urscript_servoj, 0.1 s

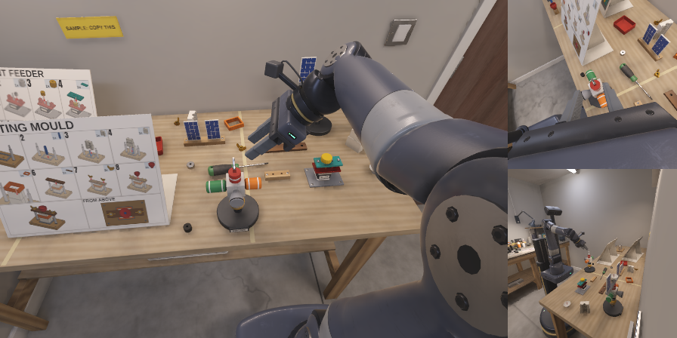R joints 6 3 94 43 81 88, 408 112 1165, 13 66 -74, 98 -19 1, 40. Torso joints 484. Base. Head -5 47. Camera 20 144 1510, 68 -6 -73, -9 -100 0
servoj([0.1066, 0.0564, 1.6479, 0.7445, 1.4095, 1.5361])
rq_move(162)
set_torso([0.484])
set_base([0.000, 0.000, 0.0000])
set_head([-0.0869, 0.8201])

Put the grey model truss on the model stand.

servoj([0.1050, 0.0564, 1.6481, 0.7441, 1.4083, 1.5373])
set_base([0.000, 0.020, 0.0000])
set_head([-0.0856, 0.8199])
